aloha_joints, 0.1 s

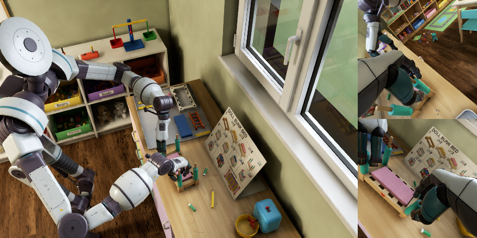R joints 66 44 -57 103 55 -59 6, 713 -116 138, 1 -1 -100, 73 68 0, 35, tips 21 31 153, 34 85 154, 9 86 155. L joints 62 43 -53 107 78 -68 -36, 606 81 135, -1 1 -100, -11 99 1, 35, tips 21 -30 153, 34 -85 154, 9 -86 154. Torso joints 495. Base. Camera 843 -1106 1564, -8 70 -71, 100 6 -5
[1.076, 0.743, -0.930, 1.865, 1.358, -1.194, -0.627, 0.29, 0.021, -0.030, 0.153, 0.034, -0.085, 0.154, 0.009, -0.086, 0.154, 1.151, 0.762, -0.995, 1.800, 0.964, -1.022, 0.112, 0.29, 0.021, 0.031, 0.153, 0.034, 0.085, 0.154, 0.009, 0.086, 0.155, 0.495, 0.000, 0.000, 0.000]

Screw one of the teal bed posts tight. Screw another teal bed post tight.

[0.998, 0.777, -0.896, 1.980, 1.088, -1.102, -0.185, 0.30, 0.021, -0.030, 0.153, 0.034, -0.086, 0.154, 0.009, -0.086, 0.154, 1.274, 0.779, -1.119, 1.685, 1.346, -0.964, -0.384, 0.29, 0.021, 0.031, 0.153, 0.034, 0.086, 0.154, 0.009, 0.086, 0.155, 0.496, 0.000, 0.000, 0.000]
